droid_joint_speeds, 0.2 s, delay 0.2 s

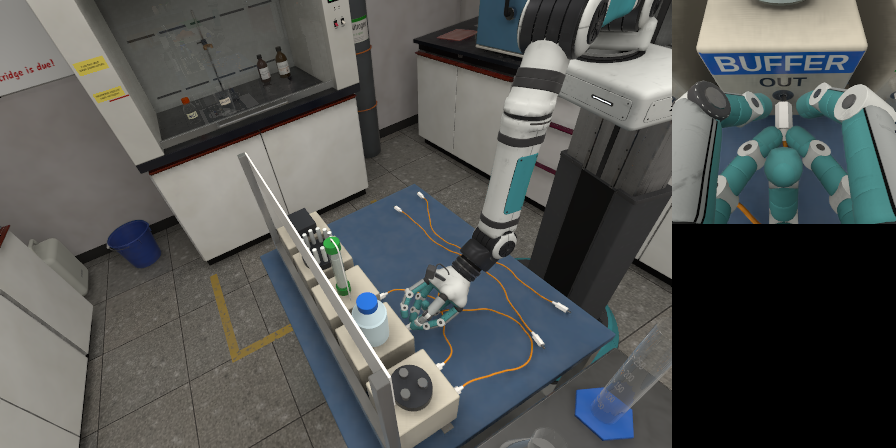R joints -33 75 95 22 -46 140, 648 300 60, 79 20 -57, -31 -68 -66, 24, tips 0 -28 146, 27 -9 147, 5 9 147, 12 -17 93, -10 -1 147. Torso joints 928. Base. Camera 799 718 775, -4 -75 -66, -96 20 -18

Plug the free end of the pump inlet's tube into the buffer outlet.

[0.01, 0.00, -0.05, 0.00, 0.05, -0.02, 0.94, 0.000, 0.000, 0.000, 0.000, 0.000, 0.000, 0.000, 0.000, 0.000, 0.000, 0.000, 0.000, 0.000, 0.000, 0.000, 0.000, 0.000, 0.000, 0.00]
